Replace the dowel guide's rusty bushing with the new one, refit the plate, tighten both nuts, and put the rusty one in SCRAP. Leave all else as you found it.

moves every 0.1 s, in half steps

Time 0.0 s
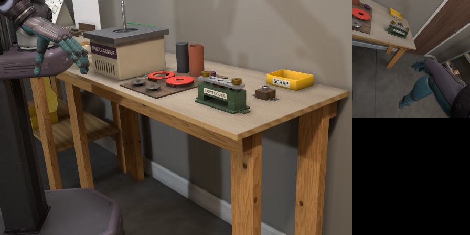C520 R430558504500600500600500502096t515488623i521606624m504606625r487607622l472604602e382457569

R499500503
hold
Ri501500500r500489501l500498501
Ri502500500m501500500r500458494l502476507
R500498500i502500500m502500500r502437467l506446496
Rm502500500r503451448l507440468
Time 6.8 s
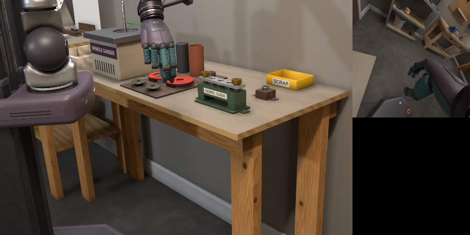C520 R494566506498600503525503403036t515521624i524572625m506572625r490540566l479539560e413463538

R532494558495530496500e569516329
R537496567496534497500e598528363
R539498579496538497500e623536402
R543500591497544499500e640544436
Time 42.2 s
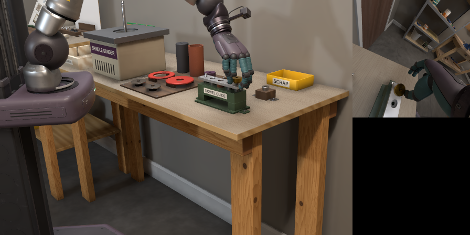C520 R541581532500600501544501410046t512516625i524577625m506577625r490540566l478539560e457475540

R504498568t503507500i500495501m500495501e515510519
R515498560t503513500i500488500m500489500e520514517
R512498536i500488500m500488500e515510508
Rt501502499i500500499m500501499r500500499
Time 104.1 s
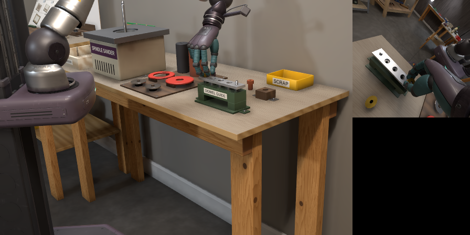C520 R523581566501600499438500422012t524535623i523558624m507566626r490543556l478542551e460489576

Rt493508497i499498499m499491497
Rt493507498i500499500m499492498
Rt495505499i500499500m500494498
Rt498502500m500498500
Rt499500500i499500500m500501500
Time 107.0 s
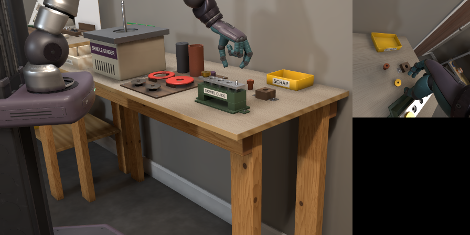C520 R544577572498600500595501470036t515521625i523572626m506573625r490540566l478539560e449474555

R516544501501402497500
R510552497503412496500
R507554496504428498500
R504554495504452498500
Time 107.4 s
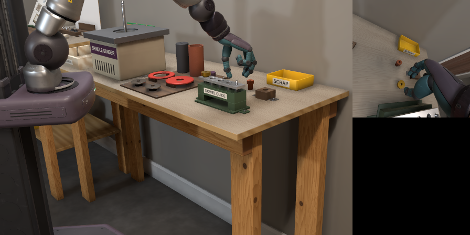C520 R547587572499600498596501529036t515521625i523572626m506573625r490540566l478539560e460477536

R501548497
R499536498
R497522499
R499510498502500499500
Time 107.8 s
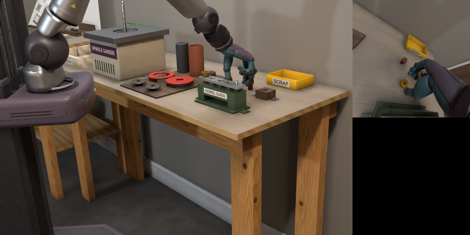C520 R547593572500600499592500539036t515521625i523572626m506573625r490540566l478539560e465481530

hold
hold
hold
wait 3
R496512500
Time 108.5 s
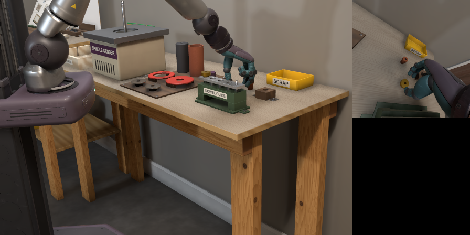C520 R547594572500600500592500539036t515521625i523572626m506573625r490540566l478539560e466481530

R493524499
R493534499
R495534498t500506500i500494500m500495500
R496526500
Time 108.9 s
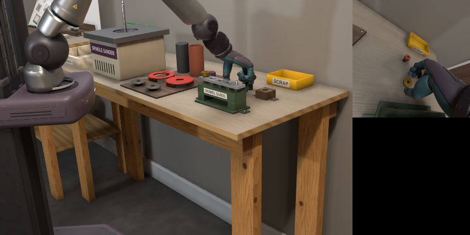C520 R547598572500600500592500539034t515523625i523571626m506572625r490540566l478539560e468482533

R497516499t500506500i500494500m500495500
Rt500502500i500498500
Rt501510497i500495498m500496498r500500499l501500499
Rt502519494i499491497m500492497r500500497l501500497
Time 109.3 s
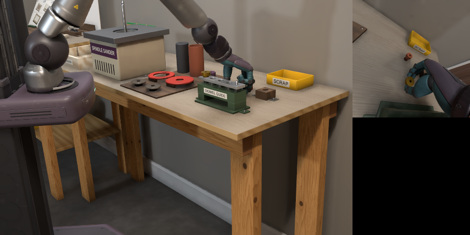C520 R546600572500600500592500539024t515527625i524566625m506567625r490540566l479539559e469483534

Rt502525491i498488496m499489495
Rr500500497l501500497
Rt502524491i498487496m499487495r500500497
Rt502525491r500500497l500500498
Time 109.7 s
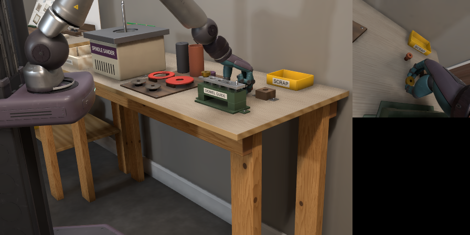C520 R546601572500600500592500539022t515530624i523565625m506567625r490540562l479539556e469483534

Rr500500497l500500498
Rt502526490i499486496r500500497l500500498
R499494498l500501498
R497488499500488500500i498487496r500501498l500501498
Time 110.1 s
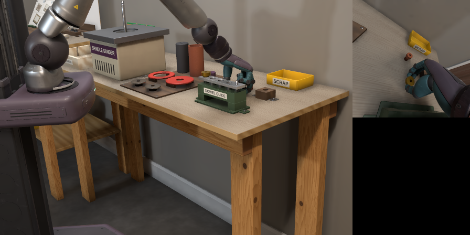C520 R546601572500600500592500539021t514530624i524565625m506567625r491540559l479540553e469483534

R497480499500468500500t503525491e512520406
R499468498500444500500t503517495i498491498m500490497r499501498l500501498e518542349
R499454498500422500500t503515496i499492498m500491498e523572314
R501438497502406499500t503518494i498490497m500490496r499501499l500501499e523598310
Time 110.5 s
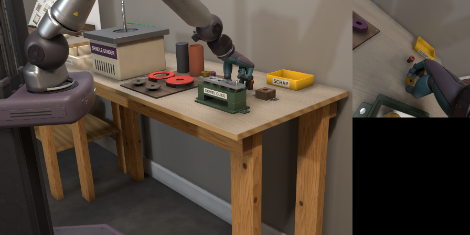C520 R546597573499600499580501561022t515529624i524565625m506567625r490541557l478541551e471488515

R502414495502392499500t503520494r500502499
R501390488504380500500t502520494
R497388463504370500500
R493402434504366500500t502521493
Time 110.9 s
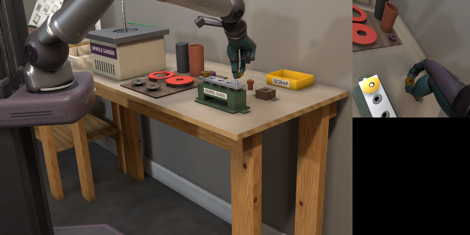C520 R546583571500600498528502596022t515529624i523565625m506566625r490543556l478542551e475506492

R487434405503364501500t502522493i499489497
R484464387502362504500
R481484381502362504500m500490497
R481494386500364504500t502521493e553558545
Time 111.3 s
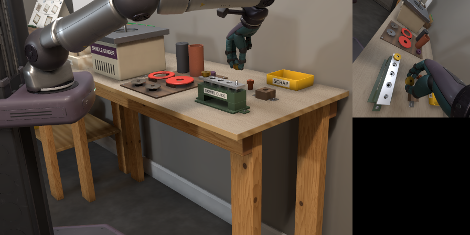C520 R545574555502600500455501589022t515529624i524565625m506567625r490543556l478542551e482519491

R482502405500378504500
R486508430499398503500t502519494i498490497m500490496
R490514458499432503500t502518494m500491496e523506540
R493518479499462503500i498491497e513496529
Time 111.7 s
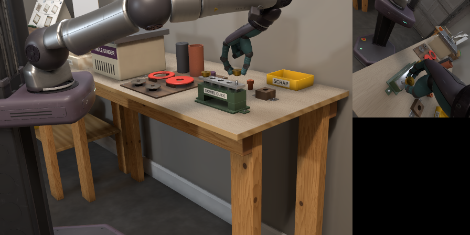C520 R543576542501600501413500549022t515529624i523565625m506567625r490543556l478542551e488524497

R496514493i499491497
R497508499498494501500t502520494i499490497
R497504499t502523492i499489496m500489496
Rt502524491i498488496
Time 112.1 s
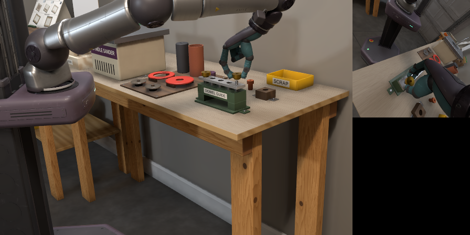C520 R542577541500600501409500542022t515529624i524565625m506566625r490543556l478542551e488523499

Rt502524492
Rt503524491
hold
Rt503523492
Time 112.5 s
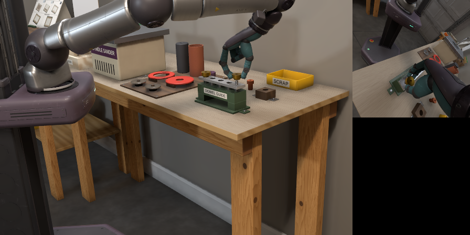C520 R542578541500600500409500542021t514529624i523565625m506567625r490543556l478542551e488523499

Ri498489497
R497500499
R496504497
R496508497t503521493m500489496
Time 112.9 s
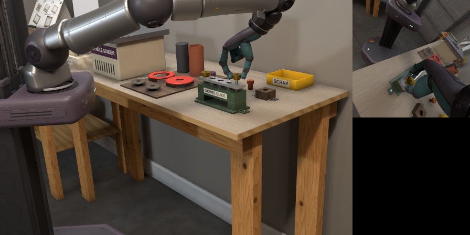C520 R542578541500600500409500542022t514529624i523565625m506567625r490543556l478542551e488523499

R496510497m500490496
R499510498t502520494i499489497
R499508498
R498506501
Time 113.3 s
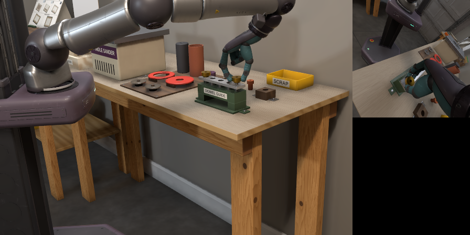C520 R542580541500600500409500542022t515529624i524565625m506567625r490543556l478542551e488524498

R498502501t502519494i498490497m500491497
hold
Rt502518494
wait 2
R498500501500520500500t502521493i499489496m500490496
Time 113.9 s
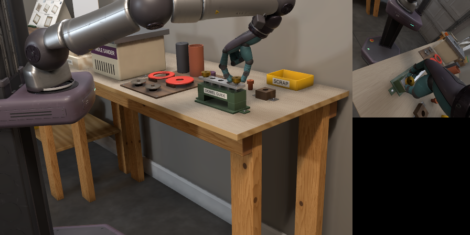C520 R542580541500600500409500542022t515529624i523565625m506567625r490543556l478542551e488524499

R498500501500546500500t502522493i499488496m500489496
R499500498499580498500t502523492
R499500498499610498500t503524492i498488496
R499500498500630500500e417460406
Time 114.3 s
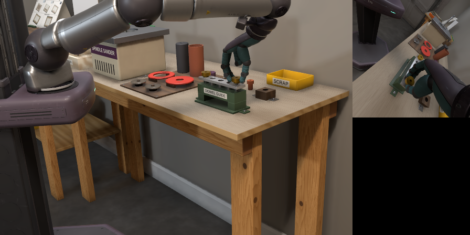C520 R542580541500600499437501578021t514529624i524565625m506567625r490543556l478542551e483521491

R500498500502640499500
R500498500502644499500t503522492
R500498500502646499500
R500498500504632498500
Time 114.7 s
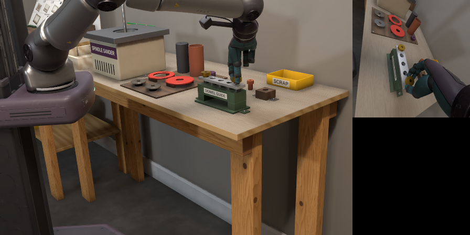C520 R542580541499600499511501599021t515529624i524565625m506566625r490543556l478542551e467510479

R499500498504612498500t502519494i497490497m500491497
R501500497503578496500t501508498i499496499m500496499
R502500499501544497500t500499500i500501500m500501500
Rt500498500i501503500m500503500
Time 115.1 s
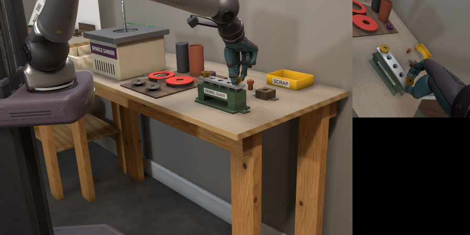C520 R542580541500600500549500587024t515528624i524566625m506566625r490543556l478542551e457497480

Rt499496500i500505500m500505500
Rt499490500i500510500m500509500r500499504l500499503
Rt499490500
R496498500t500494500i499505500r500497504l501498506
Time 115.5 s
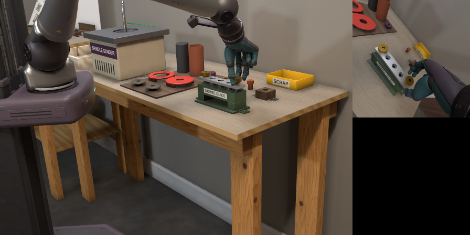C520 R542580541500600500552500586043t514518624i525576625m506576625r490542559l478541553e456497481

Rr500499505l500499504
Rr500499505l500500503
Rr500500504l500500502
hold
R497500504
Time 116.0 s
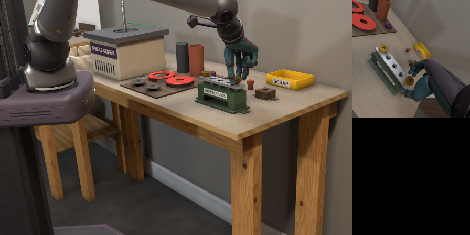C520 R542580541500600500552500586045t515517624i524577625m506576625r490540565l478540558e456497481

Rr500500501l501500501
hold
hold
R498500530
